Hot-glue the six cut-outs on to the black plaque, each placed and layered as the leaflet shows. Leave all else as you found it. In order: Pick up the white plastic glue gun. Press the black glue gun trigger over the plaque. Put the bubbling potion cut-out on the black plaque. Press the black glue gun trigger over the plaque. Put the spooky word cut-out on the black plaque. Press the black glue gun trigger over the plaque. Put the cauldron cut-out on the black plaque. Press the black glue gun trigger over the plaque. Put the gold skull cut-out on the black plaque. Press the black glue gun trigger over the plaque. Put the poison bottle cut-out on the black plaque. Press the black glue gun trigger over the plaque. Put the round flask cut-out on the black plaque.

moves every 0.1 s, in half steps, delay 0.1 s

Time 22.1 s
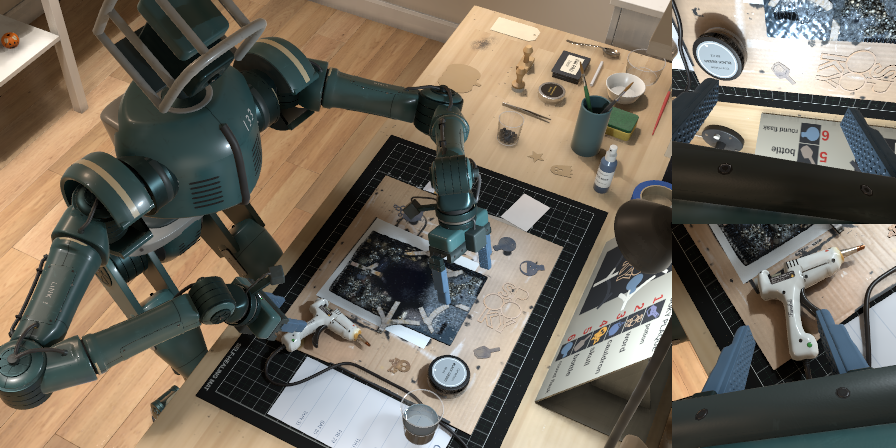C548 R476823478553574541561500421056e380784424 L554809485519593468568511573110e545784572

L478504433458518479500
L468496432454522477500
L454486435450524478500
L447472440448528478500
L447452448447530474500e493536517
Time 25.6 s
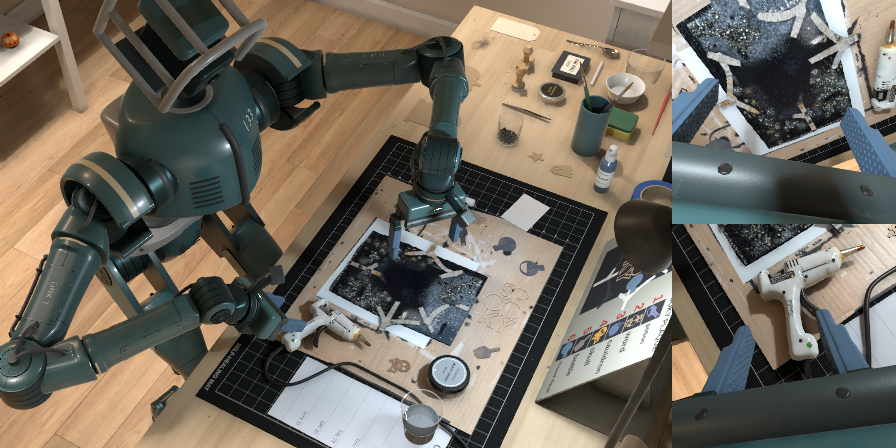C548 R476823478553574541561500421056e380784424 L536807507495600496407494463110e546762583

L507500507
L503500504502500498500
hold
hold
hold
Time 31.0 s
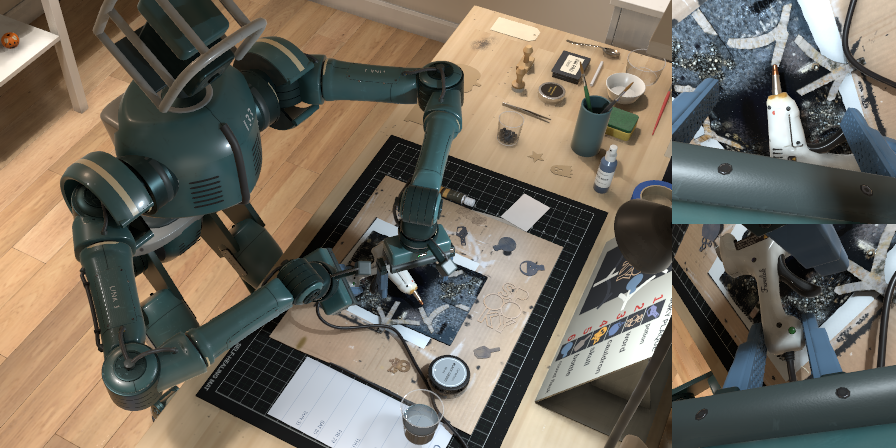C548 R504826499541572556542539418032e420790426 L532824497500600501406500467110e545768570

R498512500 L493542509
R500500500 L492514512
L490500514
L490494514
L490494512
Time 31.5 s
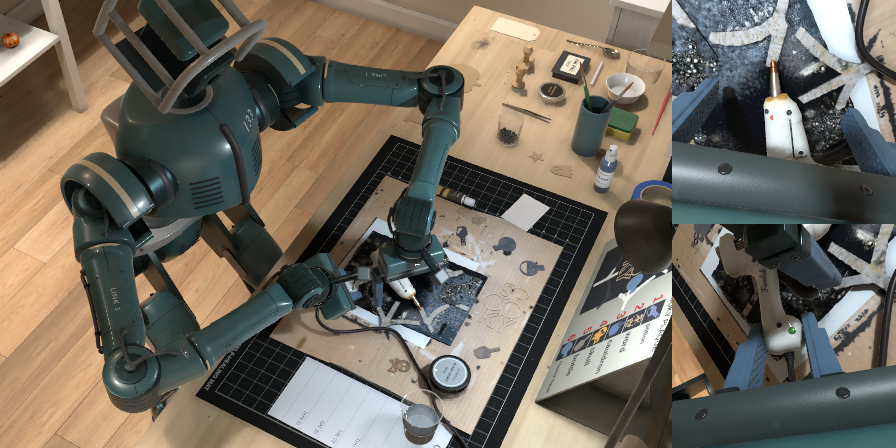C548 R504830499541572556542539418032e420792426 L530834500500600499405500467110e546773572

L493496509
hold
hold
hold
L502500498
L507498491
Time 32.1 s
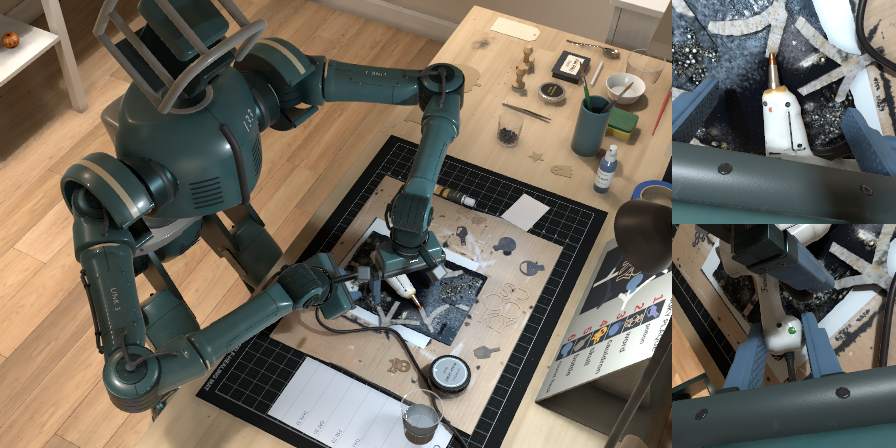C548 R504830500541572556542540418032e420792426 L529834501500600499406500467110e546772574

L510486486
L510466484500502500460
L511442494500504500460
L518432511500506500460
R500492500 L529452542500514502460
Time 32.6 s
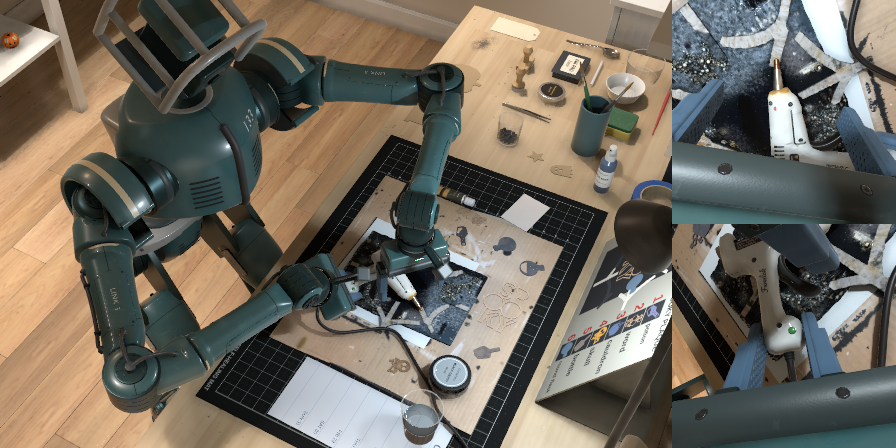C548 R504830499541572555542539418032e420792426 L532827499501600500405500469097e546769572

R500482500 L542480566500522502460
R500462500 L555504586502528500460
R500444500 L561516595502532500462
R491436495 L561522599500534502500
R480438489500496498500 L561522599500534502500e488510595
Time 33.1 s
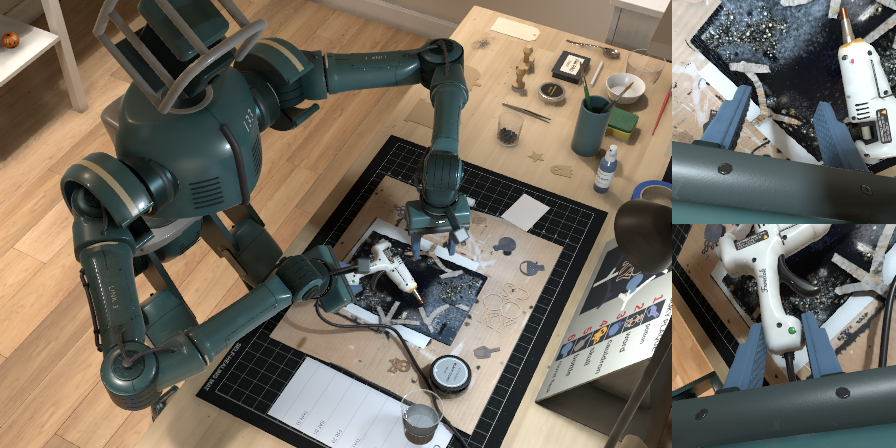C548 R504822499541572555541539418032e420788426 L544822517500600500401500489052e547769591

R459454472500494500500 L559520596502534500500
R438472460502494500500 L553518588502530500500
R425488452502494500500e410492485 L542516568502522500500
R423496452500492500500 L528510544500516500500
R438498460500492500500 L514504522
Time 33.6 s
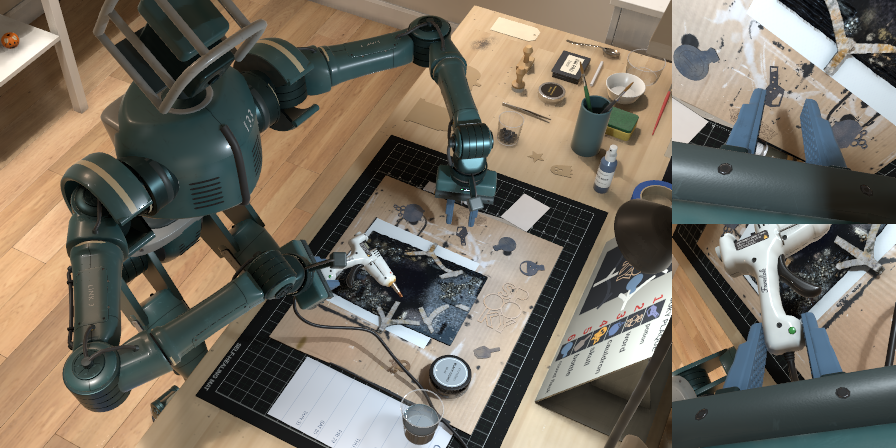C548 R491812491539572557545539420032e406784422 L558828541500600500402500517032e543772614

R457500473
R480500487
R493502497
hold
R500500500
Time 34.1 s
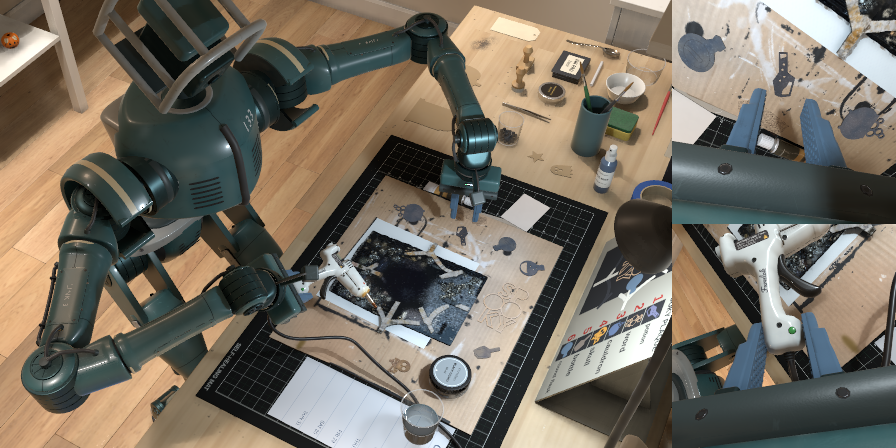C548 R481811485537572559548539422032e394784422 L560828544500600500402500521032e542773616

L500502500
L500514500
L500530500
L502544500
L502550500
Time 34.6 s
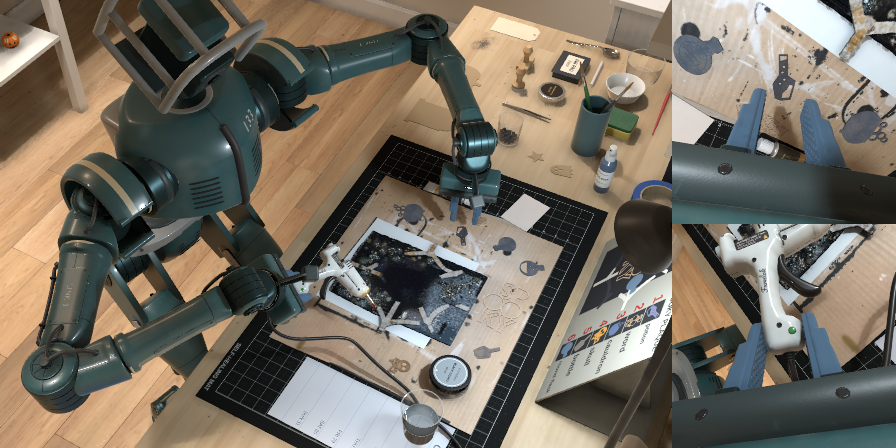C548 R481811485537572559548539422032e394784422 L560831544500600500402500521032e542774616

L500542500
L500530500
L500518502500498500500
L500510500
L500506500
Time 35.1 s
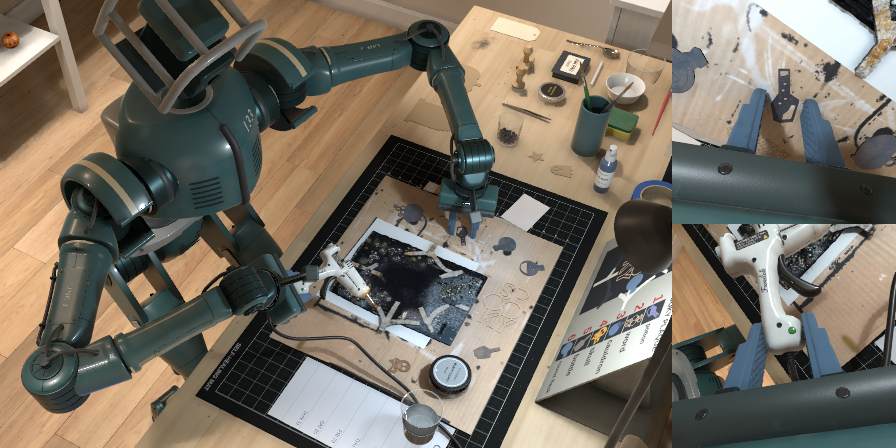C548 R481811485537572559548539422032e394784422 L561841544500600500402500520032e542777615

hold
hold
L500504500
L500502500500500500486
L500500500
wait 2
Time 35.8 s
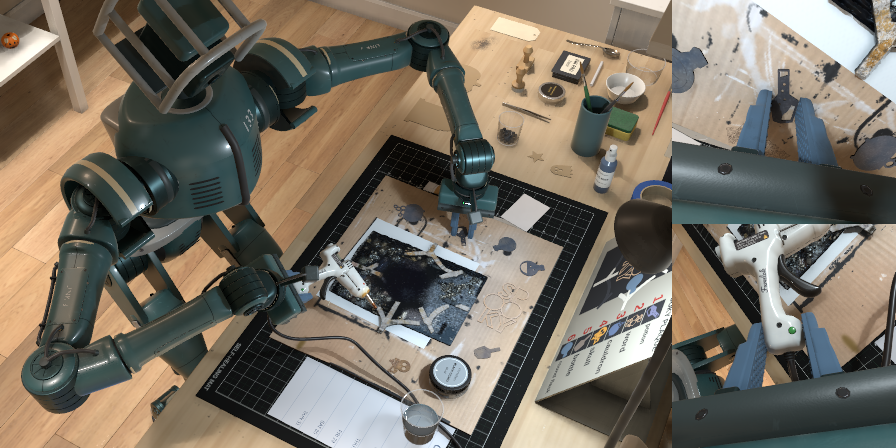C548 R481811485537572559548539422032e394784422 L560841544500600500402500520023e542777615

hold
L500492500500500500494
L500482498
L494470489500498500500
L485466474500496500500
L473474446500492500500
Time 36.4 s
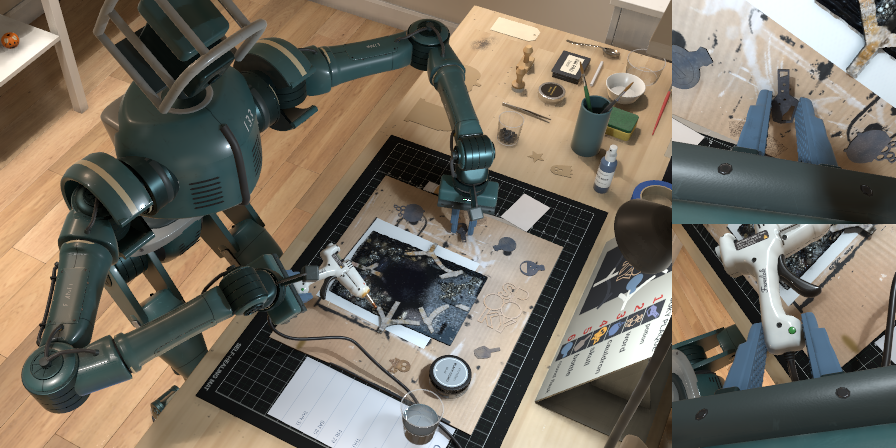C548 R481811485537572559548539422032e394784422 L560836542500600500402500519022e542776615

L460484422500488500500e519486434
L451494405500486500500
L446496398500484498500
L444500394500482500500
L446500396498482500500
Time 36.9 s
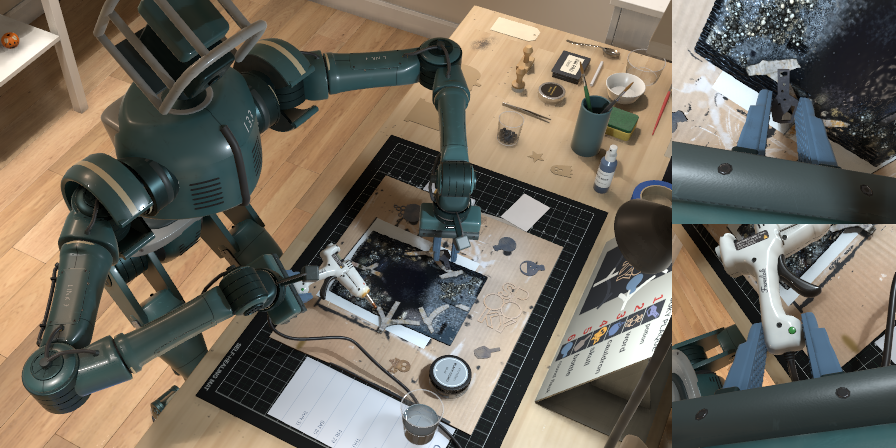C548 R481811485537572559548539422032e394784422 L548833519500600500400500507022e547773596

L449502403498484500500
L455504414498488498500
L467508439500492498500
L482510465500494500500
L494508487
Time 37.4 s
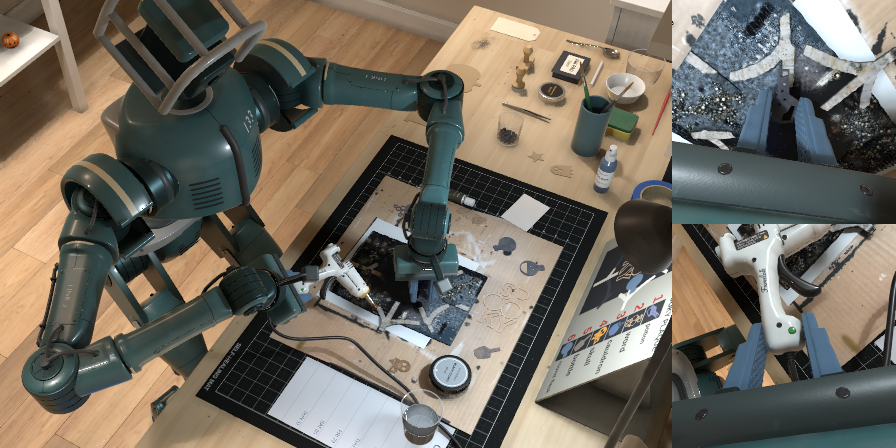C548 R481811485537572559548539422032e394784422 L537834497500600500400500495022e546774571

hold
L500500500
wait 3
L500504502
L500510502
L500514500
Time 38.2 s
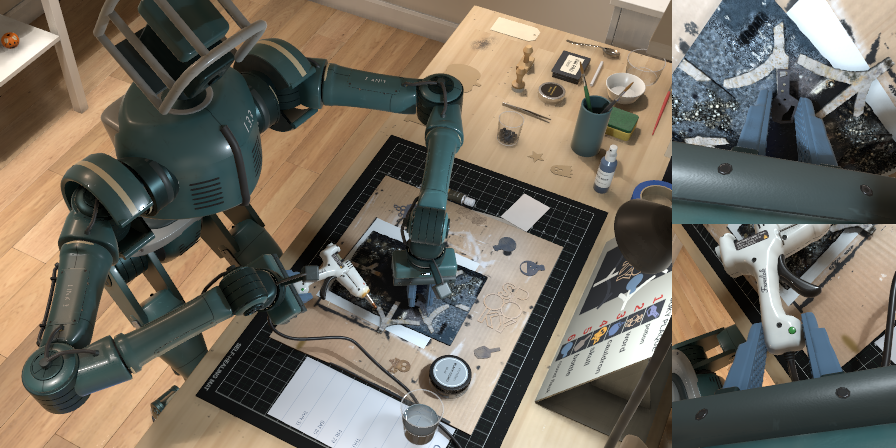C548 R481811485537572559548539422032e394784422 L536836496500600500400500494022e545775569

L500514500500502500500
L500512500
L500510500e500498500
hold
hold
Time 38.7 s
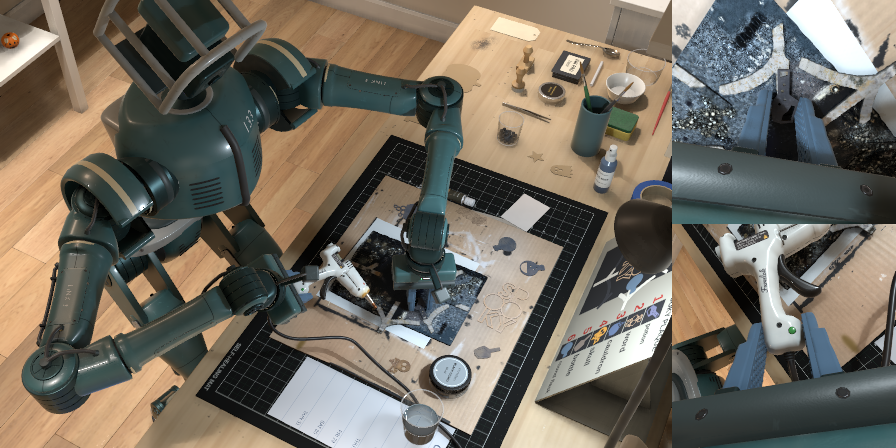C548 R481811485537572559548539422032e394784422 L536839496500600500400500495022e545776569

hold
hold
hold
L500500500500500500510
L500500500500500500507
hold
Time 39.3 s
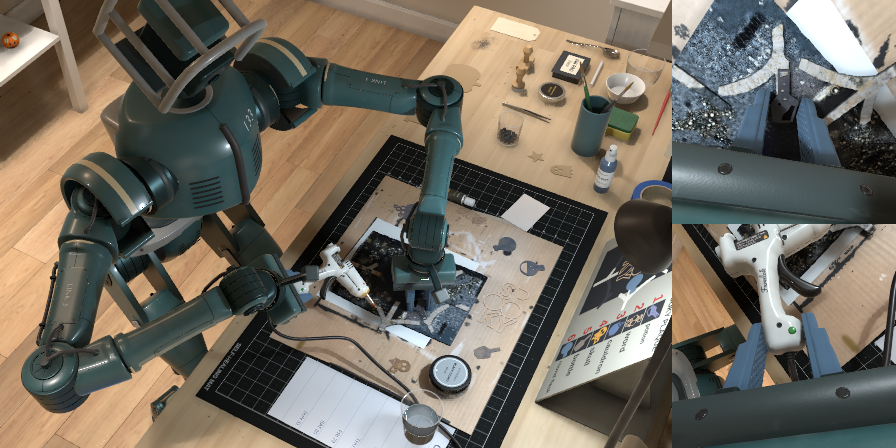C548 R481811485537572559548539422032e394783422 L536839496500600500400500495026e545776569

hold
L500498500500500500540
L500486500500500500540
L500470500500500500540
L500440500500500500540
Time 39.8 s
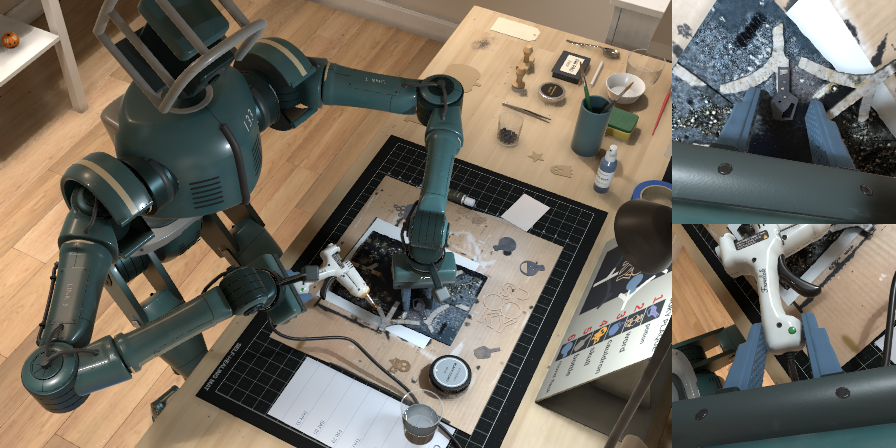C548 R481811485537572559548539422032e394783422 L536837496500600500400500495046e545775569

R500498502 L500412500500500500540
R502498514 L500392500500500500540
R508500533500502498500 L499386504500498500540
R516500560500506498500 L487404520500494500532
R522500583502508500500 L472432541500488500500
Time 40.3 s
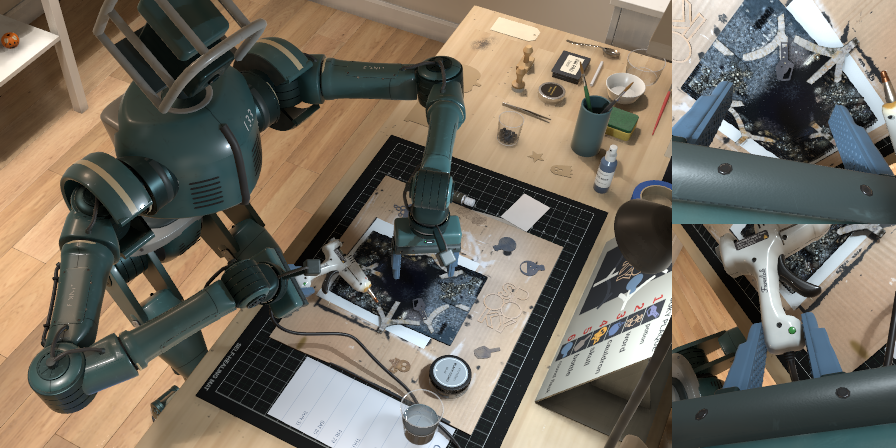C548 R482812490538572558547539421032e396783422 L535811497500600500400500494091e545765570

R525500597502508500500 L458466564500482500500
R525500601502508500500 L449488580500478500500e505486564
R525500599502508500500 L447500582502478500500e503490564
R524500591502508498500 L453500573502482500500
R517498566500506498500e574488528 L468500548500488502500
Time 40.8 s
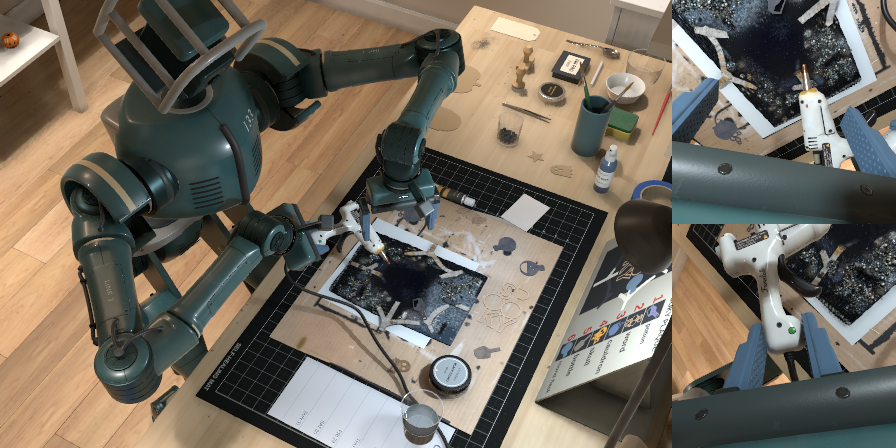C548 R489812516542572555540539417032e420782425 L523805515501600500403501476110e546759584

R511498541500504500500e546488519 L482500525500492502500
R505498517
hold
R500498500
hold
R500502500 L500506500
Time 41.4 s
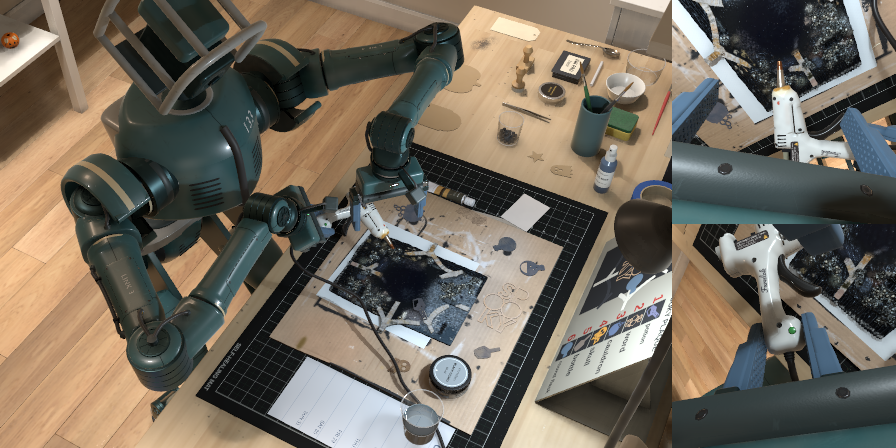C548 R492812523544572554538539416032e431780429 L520805520500600500404500472110e545760589

R500516500 L498522500
R500534500 L498544502
R502552500 L498570502
R502564502 L498590502
R502558500 L496598503e506538501
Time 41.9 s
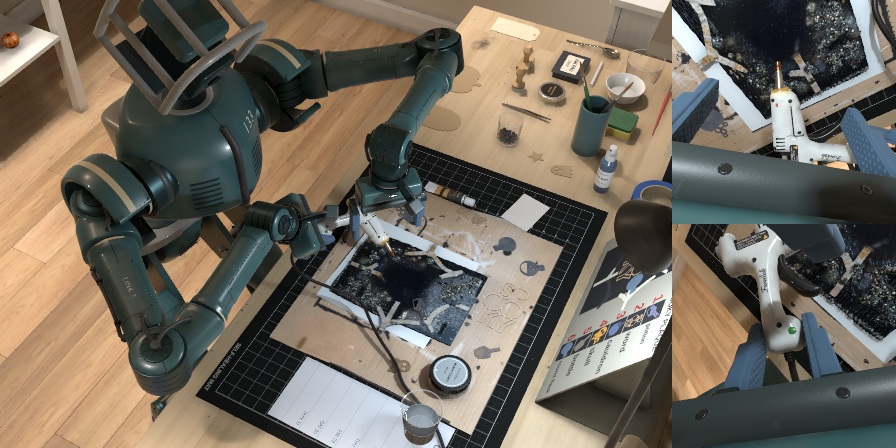C548 R492819524544572554538539416032e431785429 L519814520500600500404500472110e546764590

R500544500 L496592503e504532497
R500524500 L495568505e502526500
R500510500 L493542509
L492516513
L490500514
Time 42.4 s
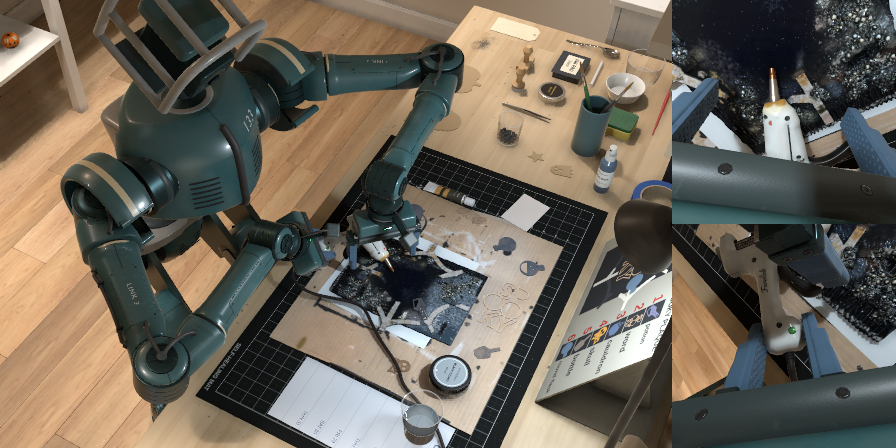C548 R492829524544572554538539416032e430792430 L518835522500600500404500472110e547772590

L489494516
L490492516
L492494512
L495496507
hold
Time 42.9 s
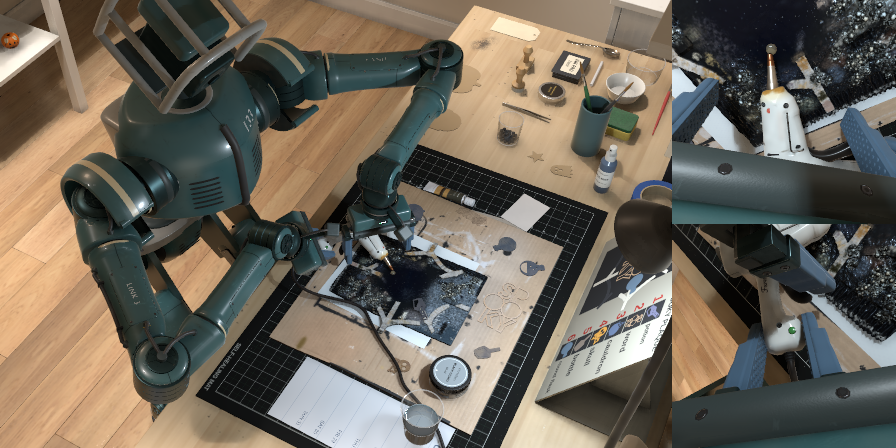C548 R492829524543572554539540417032e430792430 L516834525500600500404500471110e547772592

hold
L502500498
L507500491
L510490484
L511472480500502500460
